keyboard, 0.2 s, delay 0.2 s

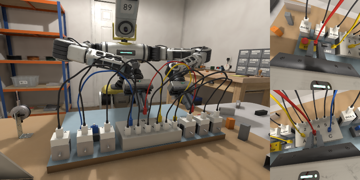R 37 176 483, 24 65 -73, -95 0 -31, 11. L 236 191 560, 23 64 -73, -95 0 -31, 11. Base. Camera 285, 1 22 97, 100 -3 0

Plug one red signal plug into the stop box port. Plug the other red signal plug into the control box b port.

R> f1 s1 x11 L> f1 s1 x11
